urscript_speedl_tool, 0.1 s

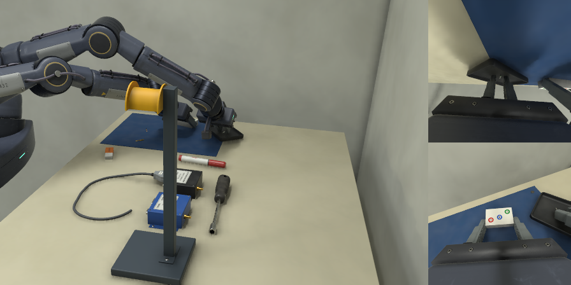R -77 533 1427, 36 65 66, 88 0 -48, 59. L 53 529 1367, 27 70 66, -93 0 38, 16. Camera 550, 2 39 92, 100 -4 0

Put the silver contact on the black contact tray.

speedl(in_tool([-0.003, 0.000, -0.002, 0.00, 0.00, 0.00]), a=5) # right
rq_move(71) # right
speedl(in_tool([0.000, 0.000, 0.000, 0.00, 0.00, 0.00]), a=5) # left
rq_move(217) # left
